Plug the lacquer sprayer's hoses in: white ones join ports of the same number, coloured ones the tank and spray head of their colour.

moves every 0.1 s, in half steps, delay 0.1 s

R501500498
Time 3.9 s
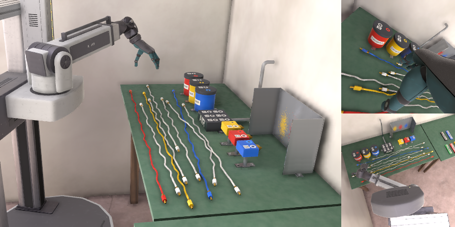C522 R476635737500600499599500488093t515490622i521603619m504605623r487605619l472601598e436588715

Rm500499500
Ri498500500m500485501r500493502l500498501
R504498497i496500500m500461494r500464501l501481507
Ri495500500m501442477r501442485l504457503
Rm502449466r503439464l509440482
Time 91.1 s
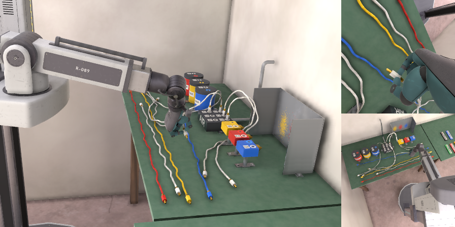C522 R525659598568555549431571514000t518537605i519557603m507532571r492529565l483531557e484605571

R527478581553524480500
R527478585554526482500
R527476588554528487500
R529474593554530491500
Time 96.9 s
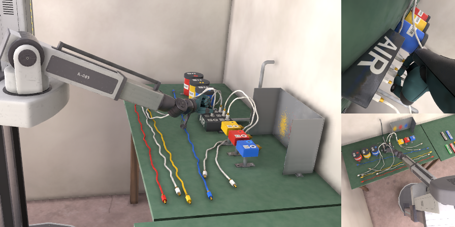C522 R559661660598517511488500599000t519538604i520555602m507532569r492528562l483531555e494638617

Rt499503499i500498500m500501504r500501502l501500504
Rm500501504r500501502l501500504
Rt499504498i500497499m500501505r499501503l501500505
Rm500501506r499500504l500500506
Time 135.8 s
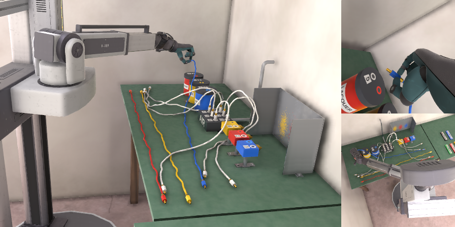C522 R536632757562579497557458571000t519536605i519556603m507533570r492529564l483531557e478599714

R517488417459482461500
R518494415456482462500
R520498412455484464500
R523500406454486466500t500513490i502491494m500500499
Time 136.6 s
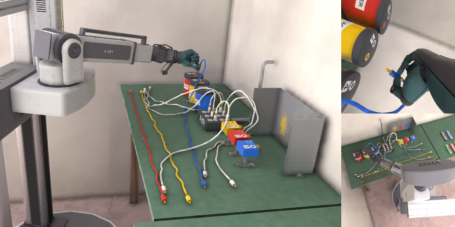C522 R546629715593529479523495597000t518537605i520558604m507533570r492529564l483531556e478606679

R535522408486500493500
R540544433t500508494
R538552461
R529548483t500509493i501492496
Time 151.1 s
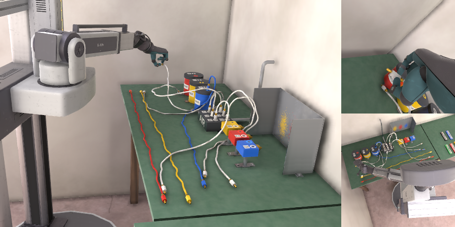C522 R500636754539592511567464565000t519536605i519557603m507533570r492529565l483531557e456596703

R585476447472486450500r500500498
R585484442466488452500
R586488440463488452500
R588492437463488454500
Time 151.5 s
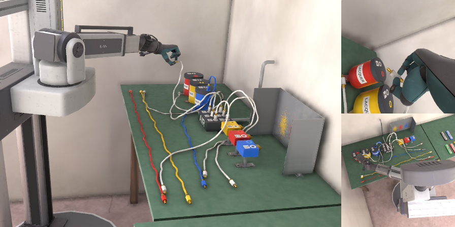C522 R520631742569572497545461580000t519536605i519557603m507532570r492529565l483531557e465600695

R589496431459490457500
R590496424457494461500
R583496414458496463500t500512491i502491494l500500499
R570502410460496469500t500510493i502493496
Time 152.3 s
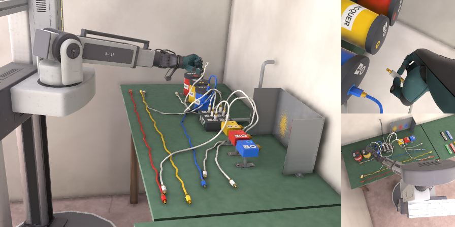C522 R551634711594525478523498597000t518537605i519557603m507532569r492529564l483531556e483613676

R517528493t501509494i502491495
Rt501508495i502492496
R501502498499500502500t500507495i501494497
hold
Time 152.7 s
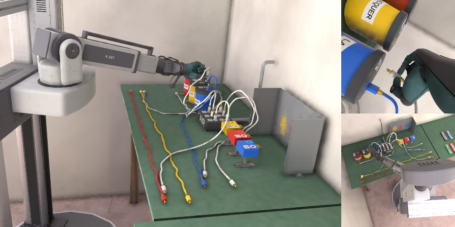C522 R554639710594524478523500597000t519537605i520557603m507532569r492529564l483531556e485616676

hold
R501498498
hold
hold
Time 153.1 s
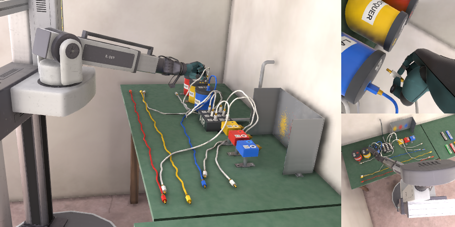C522 R554639710594524478523500597000t518537605i519558603m507532569r492529564l483531556e485616676

hold
hold
hold
R505512494
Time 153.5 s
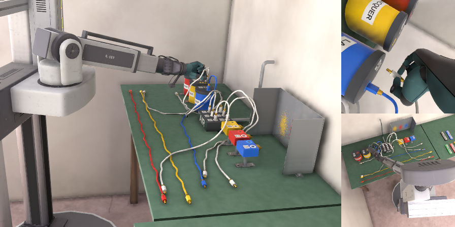C522 R554640710594525478523500597000t518537604i519558603m507532569r492529564l483531556e485616676

R506524492
R505522494
R502512496
R501508498
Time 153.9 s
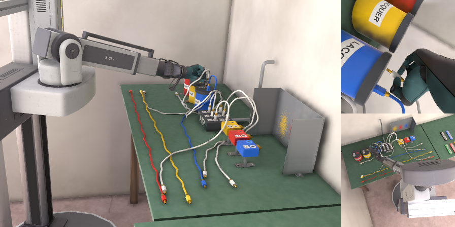C522 R554644709594524478523500597000t518537604i519558603m507532569r492529564l483531556e485619675

R501508498
R498506499
R496506503
hold
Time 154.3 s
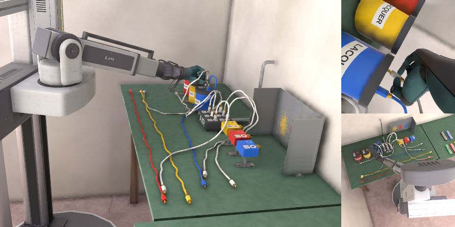C522 R554645710594524478523500597000t518537604i519558604m507532569r492529564l483531556e485621676

Rt501508495i502491495
Rt502510494i502490494
Rt502512492i502489492
Rt502513491i501487491
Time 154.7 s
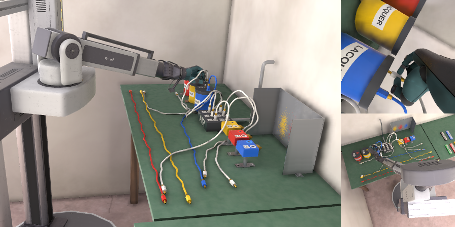C522 R554645710594524478523500597000t517537605i520558604m507532569r492529564l483531556e485621676

Rt503518487i503483487m500500501l500500502
R501502498t505527478i506476478m500500502
R499506497t506530473i506474473
R500508496t506532471i507473472m501500500l501500501
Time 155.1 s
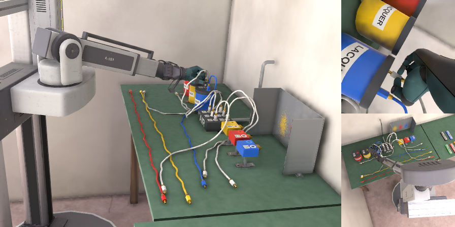C522 R553646709594524478523500597000t517537605i519557603m507532571r492529564l483531557e485621676

R502512496m500500499l501500500
R504514496
R505514494i508472471
R505516494
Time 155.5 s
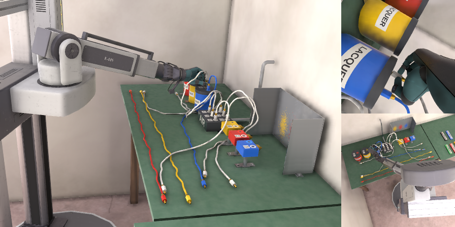C522 R553647709594524478523500597000t516539605i519559604m507532570r493529564l483531557e485622676

R504518496
R504522496
R504522496
R504516496
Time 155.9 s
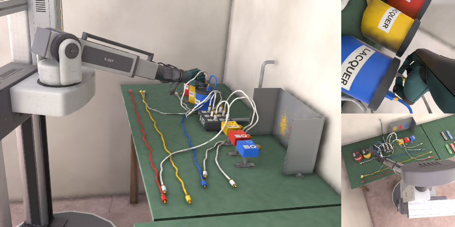C522 R553649709594525478523500597000t514541604i519560603m507532570r493529564l483531557e485624676

hold
hold
R504506497t508525477i507472476m500500499r499500498
R501498498t507521481i506474480l500500499
R501488498t507518485i505477484m500499498r500499497l500500498
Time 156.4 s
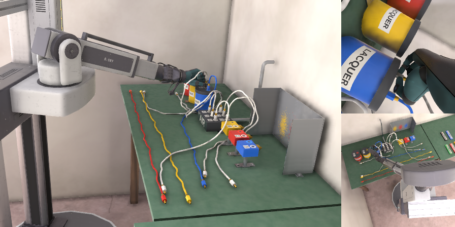C522 R553648709594525478523500597000t514541604i519560603m507532569r492529563l483531556e485623676

R503480499t506514488i504481488m500499498
R507474499t503511491i502486492r500499497l501500498
R508472497t500507494i501492496r500500499l501500499
R509478496t497506495i500494497m500500501l501501501
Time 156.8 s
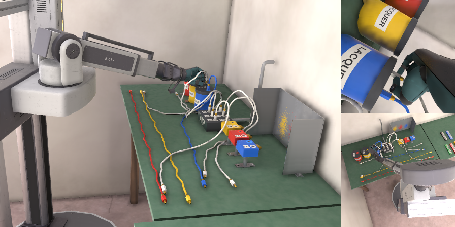C522 R554644710594524478523500597000t518538604i520556603m507531568r493528561l483531554e485621676

Rt497506496i500495498m500501501r499501501
Rt500503498m500501502r499501502l501500503
Rm500501503l501500504
Rm500501505r500501503l501500505
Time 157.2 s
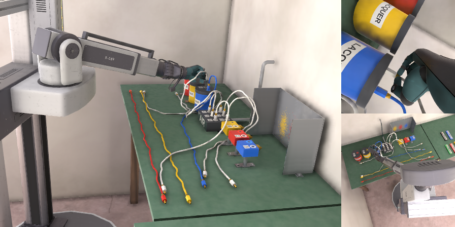C522 R554644710594524478523500597000t518538603i520556603m507532570r492529563l483531556e486620676

Rm500501507r500501505l501500507
Rt500504498m500501508r499501506l500500507
R504502496m500501507r499501505l500501506
R504504496m500501505l500501505
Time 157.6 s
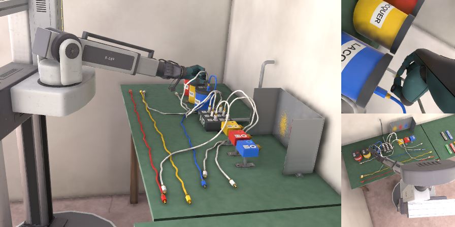C522 R554644710594524478523500597000t518538603i520556603m507533578r492530571l483531563e486620676

R505506494r500500502
R506510492m500501502
R508512493
R509514491
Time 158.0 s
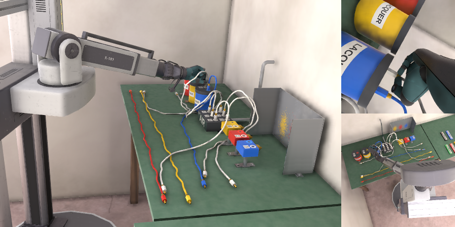C522 R554645709594524478523500597000t517539603i520556603m507534581r492530574l482531566e486620676

hold
R508514493
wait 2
R505516494
hold
R506516492
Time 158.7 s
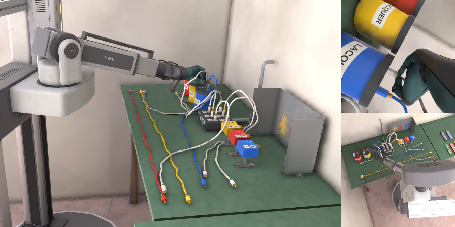C522 R554645709594525478523500597000t517540602i519558603m507535582r492530574l482531566e486621676

hold
R506516492
R505516491
R504516493
R503516495
R505516498
R508516497
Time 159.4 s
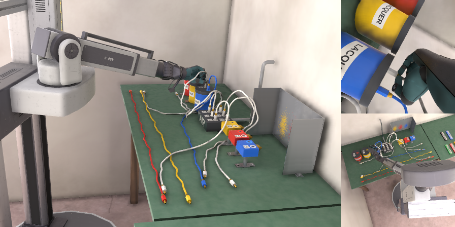C522 R554645709594525478523499597000t517541602i519558603m507535582r492530574l482531566e486621676

hold
R505516494
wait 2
R506516492
R505516491
R506516492
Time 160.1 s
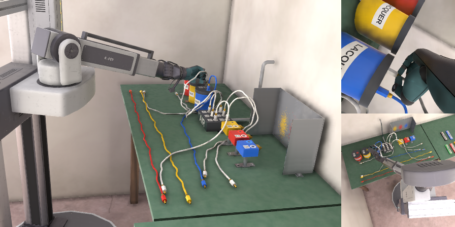C522 R554645709594525478523499597000t517541602i519558603m507535582r492530574l482531566e485621675

hold
R507516490
R505516491
R502516492
R503516495
R506516496
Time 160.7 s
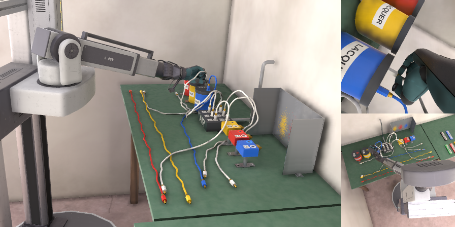C522 R553645709594525478523499597000t517541602i519559604m507535582r492530574l482531566e485621675

R508516497
R507516495
hold
hold
R504508496500500500500t501501500i501497499
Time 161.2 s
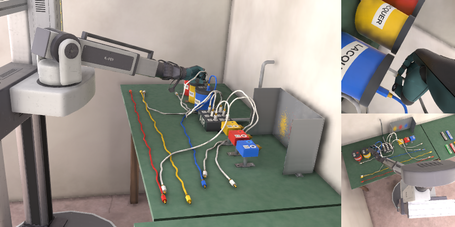C522 R554645709594525478523499597000t517541602i519558603m507535582r492530574l482531566e485621675

R502500496t500501500i500501500l500500499
Rt500499500l499500500
R497498496l500500501
R471494503t500498500i500501500l500500501
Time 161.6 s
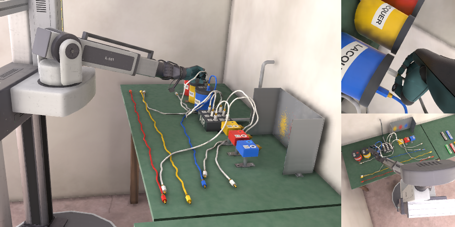C522 R553644709594525478523499597000t517540602i519560604m507535582r492530574l482531566e485620675

R440488512t500498500i500501500
R419468518t500493502i499505501m500500502r500501502l501500502
R413446521502500501500t501490503i499507501m500501503r500501503l500501502
R423424519511502505500i499505501l500501502
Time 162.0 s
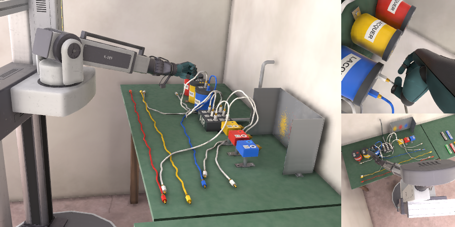C522 R535635714594526478523498597003t517532604i518565604m507535584r492531576l482532567e471614677

R435414519523504512500t500495501m499501503r500501502l500501502
R429454529537508525500l500501503
R412502541546510537500t500499499
R409530544550516548500
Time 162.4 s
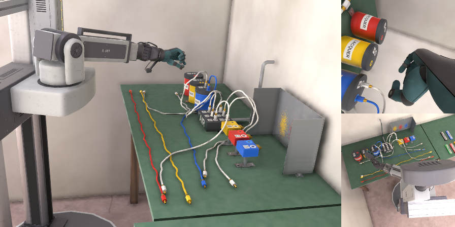C522 R520629720587546482530480593007t517529604i518566605m506536586r492532578l482532570e457603680

R415538540550520552500
R422540539548524556500
R426540536547526557500
R428540536545528558500
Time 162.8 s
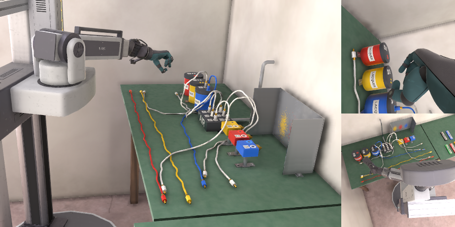C522 R501639729558581492557466575007t518529604i518566605m506536586r492532578l482533570e448601686

R427540533540530558500
R427540535536532558500
R426542536532534561500
R423548537527536563500
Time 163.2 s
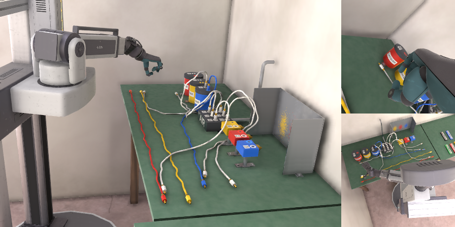C522 R480650739513599510588484546007t518529604i518566605m506536586r492532578l482533570e444600693

R424556540521536560500
R441564537514532552500
R460568531507526544500
R482562522501518530500
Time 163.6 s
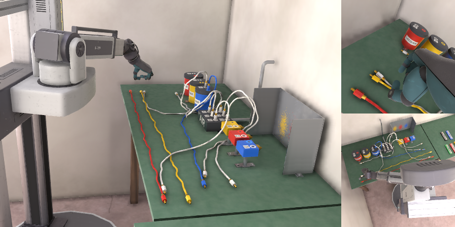C522 R467664747481596520596514524007t518529604i518566605m506536586r492532578l482533570e443606702

R496552516500512518500
R502530505
hold
hold
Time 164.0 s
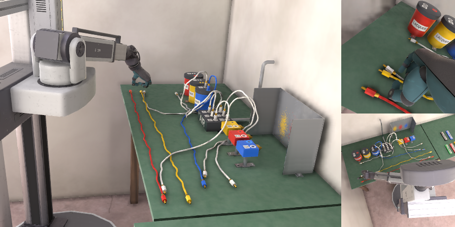C522 R467670748477595521596519520007t518529604i518566605m506536586r492532578l482533570e445611705

hold
R514512512501512498500t500501500i500499500
R526528524503524495500t500502500i500498500
R528538525501524494500t501510497i502491496m500499498r500499497l501499498
R521538517501520494500t500502500i500498500m500501501r499500500l500500501
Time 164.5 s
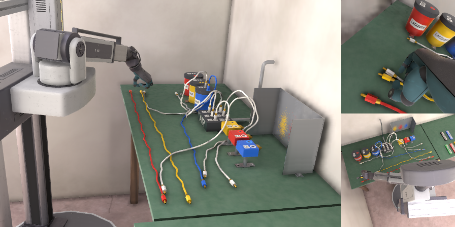C522 R470674752482595524598516510005t518530604i518565605m506536586r492532578l482533570e445616711

R512530508502512496500t500506498i501494498m500500499r500499499l501500500
R504522502t499497502i499503502m500501501r500500501l500500502
R501514498
R503506499
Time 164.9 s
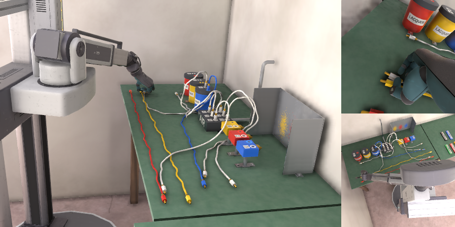C522 R472680754486596525599514503000t518535602i519561604m506536586r492531578l482532570e445621714

R507504499t500495503m500500501
R512506499t499495503
R514508498t499496503
R514508498
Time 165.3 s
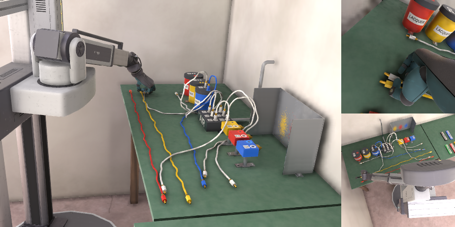C522 R474680754485596526599514503002t518533602i518563605m506536587r492531578l481532571e447621714

R510510498t499497503
R505512498t498498503
R503514499
hold
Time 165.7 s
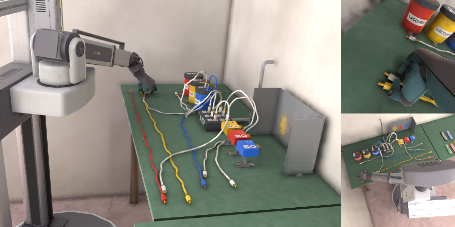C522 R475680754485595526599515503004t519530603i518563605m506536587r492531578l481532571e448621714

Rt497499503
hold
Rt497500503
Rt496499504
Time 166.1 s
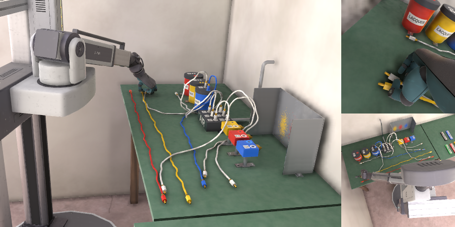C522 R476680754484595526599515503003t519531602i518563605m506536587r492531578l481532571e449621714

Rt496499504
R499508497t495494506i499503501
R497490496t495491506
R496474494t495490506
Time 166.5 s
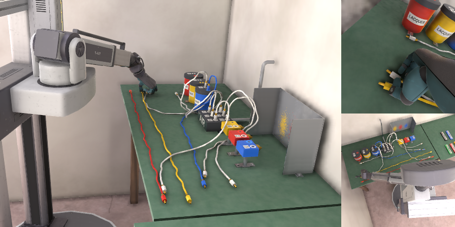C522 R476680754485595525599515503002t518533604i518565605m506536587r492531578l481532571e448621714

R496464487t498493503
R493462479t502500498
R490466475t503503496
R491472478
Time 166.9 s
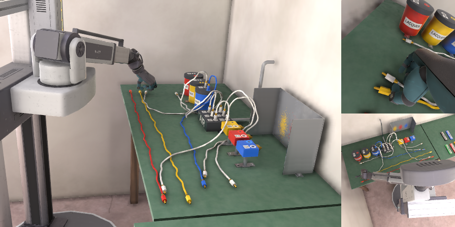C522 R474673751485596525599514503010t515526607i518566606m506536587r492531578l481532571e446614710

R496482485
Rt501501499
hold
hold
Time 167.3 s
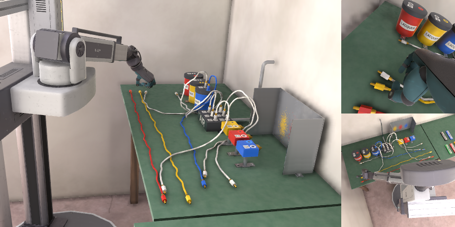C522 R473670749486596525599514503008t517528604i518566606m506536587r492531578l481532571e445612708

R504518513500506500500t500502500i500498499
R506536528500512500500t500502499
R507544526500512500500t501508497i502491496m500499497r500499497l501500498
R504542513500508500500t500502500i500499500m500500499r499500500l501501500
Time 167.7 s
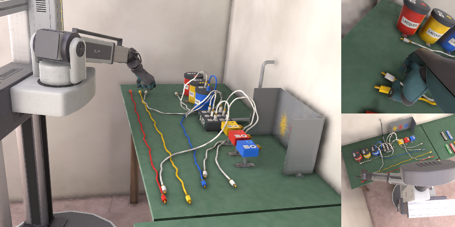C522 R474676753487596526599514497003t518531603i518563604m506536586r492531578l482532570e446618714

R502534505t500504499i501495498m500500499r500500499l501500499
R500522500t499498501i499503501m500501502r500500501l500501501
R501512498
Rt499497503
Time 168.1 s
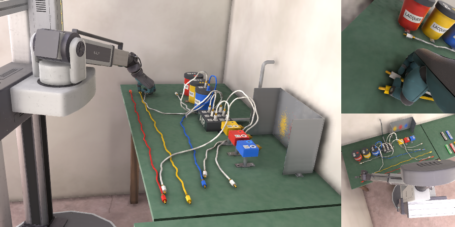C522 R474681754487596526599515495001t519534602i518562604m506536587r491531578l482532570e446622716

R501510498
hold
Rt498499503i500499500
Rt499503502i501496500
hold
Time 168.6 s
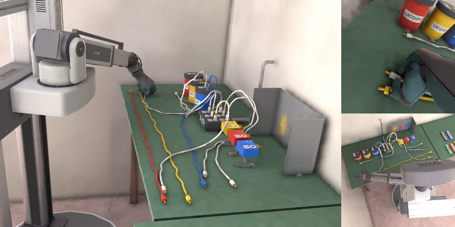C522 R474681754487596526599515495001t519534602i518562604m506537587r491531578l482533570e446622716

Rt499504502i501496500
Ri500495499
Rt499499501i500498499m500500499
Rt499501499i501496497m500499497r500500497l501499498
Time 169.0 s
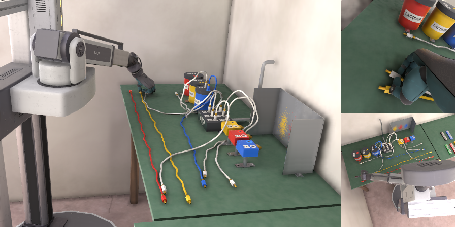C522 R474681754487596526599515495000t519536603i519559604m506537587r491531578l482533570e446622716

Ri501497498m500498496r500499496l501499497
Rt499503500i501496498m500498496r500499496l501499496
R501500498t498502500m500498496r500499496l501499496
R501492498m500499496r500499496
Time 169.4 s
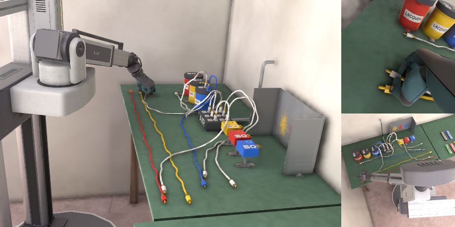C522 R474681754487596526599515495000t519537603i520559604m506534582r492530574l482531565e446622716

R501482498
R501472498t499503498i500495498m500499497r500500497l501500499
R501466498t500504498m500499496r500499496l501500497
R501466498t500503498i500496498m500499496r500499496
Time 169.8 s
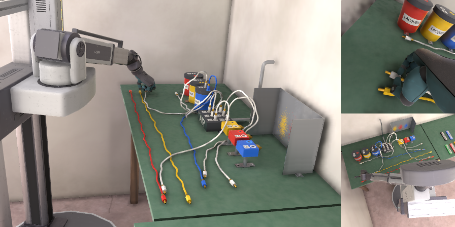C522 R474676754488596526599514495000t518537604i519558604m506533578r492529571l483531563e446617716

R501478498m500499496r500500496l501500498
hold
Rr500500497
hold
R504500496
